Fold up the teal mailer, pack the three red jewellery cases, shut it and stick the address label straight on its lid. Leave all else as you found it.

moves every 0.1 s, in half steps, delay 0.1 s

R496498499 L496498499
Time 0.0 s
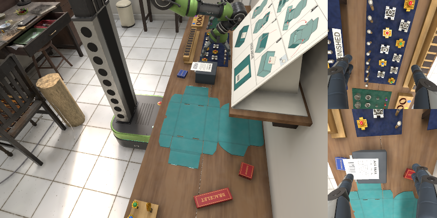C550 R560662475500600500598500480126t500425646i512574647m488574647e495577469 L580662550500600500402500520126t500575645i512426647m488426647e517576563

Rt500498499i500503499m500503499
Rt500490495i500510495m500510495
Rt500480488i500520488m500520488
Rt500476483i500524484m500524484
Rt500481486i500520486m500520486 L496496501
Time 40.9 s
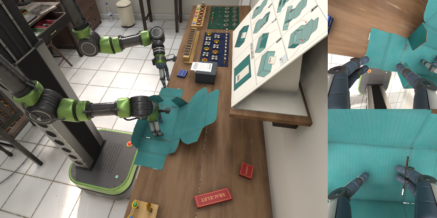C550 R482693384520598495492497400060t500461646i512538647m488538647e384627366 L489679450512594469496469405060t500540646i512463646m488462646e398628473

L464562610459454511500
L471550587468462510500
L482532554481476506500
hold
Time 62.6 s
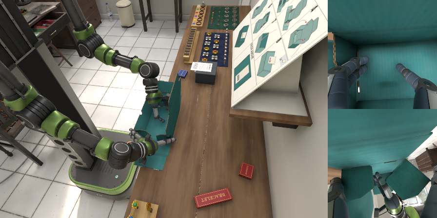C550 R475690371513557581403491522126t500404633i512604628m488604628e376628362 L489693404537592490462506408061t500539645i512463646m488460647e401628468

Rt500487487
Lm500505500
Rt500503502i500490506m500498501
R504498499501500497500i500485509
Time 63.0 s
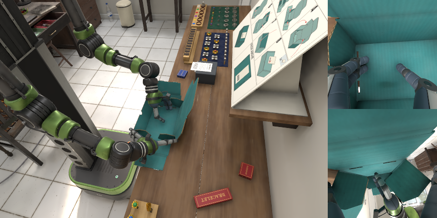C550 R474691372511557581403490520126t500391621i512603628m488604628e376628362 L489693404537592490462506408061t500540645i512463646m488461647e401628468

R504496499503500497500
R505496503505500496500i500490507 Lm500505500
R505496503505498496500t500502502i500502499m500496503 Lt500507501
R507496502504498494500
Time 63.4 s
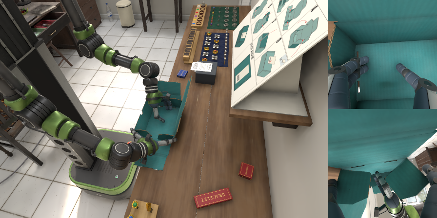C550 R475690372513556582403491521126t500399628i512588638m488602629e377627362 L489693404537592490462506408060t500540645i512463646m488461647e401628468

R507494502504498492500t500505504i500500499m500492506
R507494502504500492500t500506504i500498500m500493505
R509494501504500492500
R509494501504500492500t500503502
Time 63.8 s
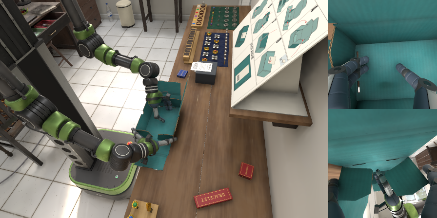C550 R476689372514553584402494521126t500402630i512589637m488599631e377627361 L489693404537592490462506408060t500539645i512463646m488462647e401628468

R509494501504500492500t500503502i500499500m500494504
R507494502504500494500
R507494502504500494500
R507494502504500494500i500500501m500495503
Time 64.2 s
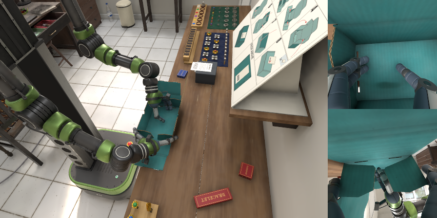C550 R477688372516550585402496521126t500404632i512588637m488596633e378627361 L489693404537592490462506408060t500539645i512463646m488462647e401628468

R509494501504500492500t500502501i500499501
R509494501504502492500m500495503
R506496500t500503502i500498501m500495503
Rt500503502i500498501m500495503
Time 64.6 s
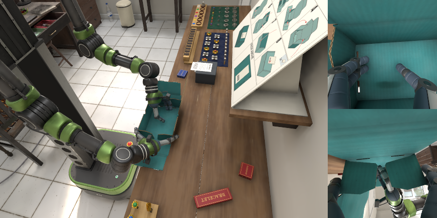C550 R478687372518548586402499521126t500406632i512587638m488594634e379627360 L489693404537592490462506408060t500539645i512463646m488462647e401628468

Ri500498502m500495503
Ri500498502m500495504
Rt500502501m500495503
Rt500503502i500498501m500495503
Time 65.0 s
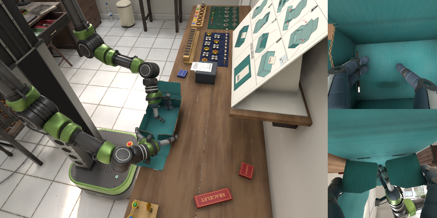C550 R479687372518547586402499521126t500407634i512585639m488592635e379627360 L489693404537592490462506408060t500539645i512463646m488462647e401628468

Ri500497502m500495503
Rt500503502
Ri500496502m500497501 Lt500507501
R501500502i500495502m500498501
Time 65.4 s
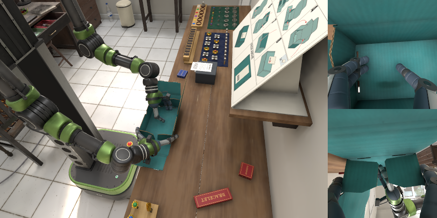C550 R479687372518547586402500521126t500409635i512584640m488589637e379627360 L489693404537592490462506408060t500539645i512463646m488462647e401628468

Ri500495502
Rm500500501
hold
Rm500501500
Ri500497502
hold
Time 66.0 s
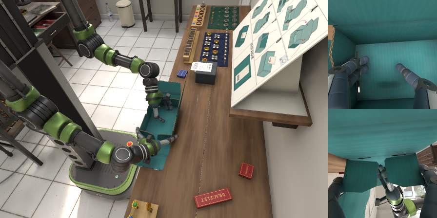C550 R479687372519547586402500521126t500409635i512582641m488589637e379627360 L489693404537592490462506408060t500539646i512463646m488462647e401628468

Lm500504499
Rt500502502i500496502
Rm500497501
Rt500503502 Lm500499500
R501500502i500495502m500495502 Lm500497500
Ri500495503m500497502 Lm500497501
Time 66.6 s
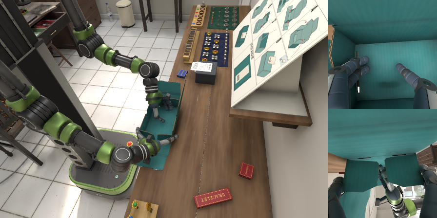C550 R479687372519547586402500521126t500409635i512583641m488588637e379627360 L489693404537592490462505408058t500539646i512463646m488465646e401628468

Lm500497501
Lm500497501
hold
Rt500502502m500497502
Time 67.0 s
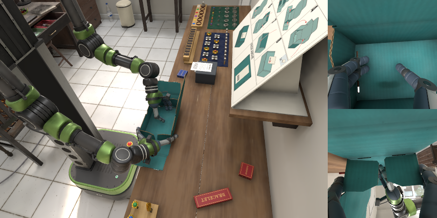C550 R479687372519547586402500521126t500411636i512582642m488586639e379627360 L489693404537592490462505408058t500539646i512463646m488464646e401628468

Lm500496501
Rt500503502m500497502 Lt500508501
Rt500504502i500494502m500496502
Rt500504503i500494503
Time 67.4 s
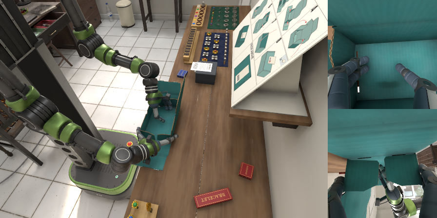C550 R479687371519547586402500521126t500411637i512581642m488585640e379627360 L489693404537592490462505408058t500538646i512463646m488463646e401628468

Lt500509501m500496501
hold
Rt500504502i500493503m500497502
L494514496t500497500i500505500m500504500
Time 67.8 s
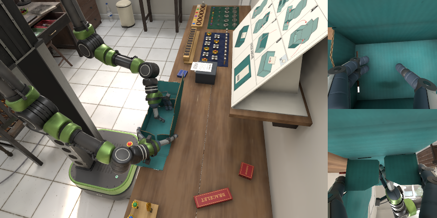C550 R479687371519547586402500522126t500412638i512580643m488583640e379627360 L489693404537592490462506408058t500538646i512463646m488463647e401628468

Rt500505502i500493503 L491510484t500496500m500505500
L491482480t500496500
L493434483t500498500m500505500
L496386493m500500499
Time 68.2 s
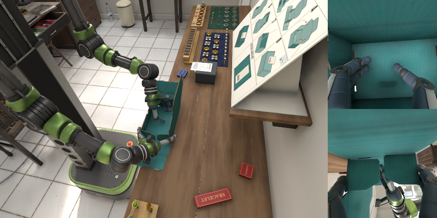C550 R479687371519547586402500521126t500415639i512578644m488581642e379627360 L488692401536593492462507408050t500534645i512467646m488465647e402628468

Rt500503502i500494503 L497356505498500501500t500488498i500508499m500506499
Ri500493503m500497501 L500364534491500505500t500499500i500500501m500501500
Rt500504502i500492503 L509388573480500509500m500502500
Rt500504502i500491503m500497501 L517420610471500514500t500506501i500497501
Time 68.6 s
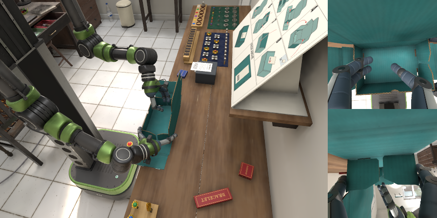C550 R479687372518547586402499521126t500416640i512577645m488580642e379627361 L488671403536593489462504408042t500529645i512470646m488468646e401628469

Rt500504502i500491503m500498501 L523446636463500516500i500499500
Rt500506503i500488504m500496502 L524466648459498517500
Rt500511506i500484506m500491505 L526476651457498516500
L525494650460500513500
